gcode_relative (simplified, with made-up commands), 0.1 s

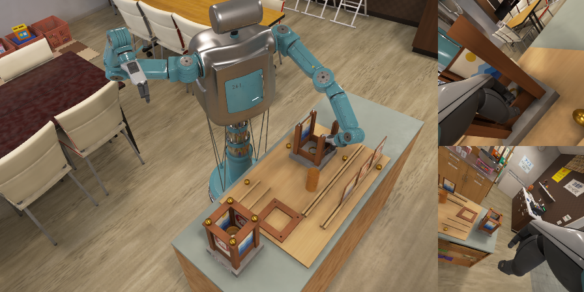R 240 -470 1355, 1 0 -100, 100 0 1, 20, tips 15 22 124, 15 71 126, 7 43 74. L 472 240 878, -3 -9 -100, 96 26 -6, 0, tips 15 -39 124, 21 -54 125, 4 -52 125. Base. Camera 1279 -565 2101, -65 22 -73, 42 90 -10

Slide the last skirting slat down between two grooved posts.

T1 G91 G1 X0.0 Y0.0 Z0.0 A0.0 B0.0 C0.0 S20.6
T2 M100 (thumb) -0.2 3.8 1.4
T2 M100 (index) 0.9 -1.2 -0.2
T2 M100 (middle) -0.3 -1.3 0.2
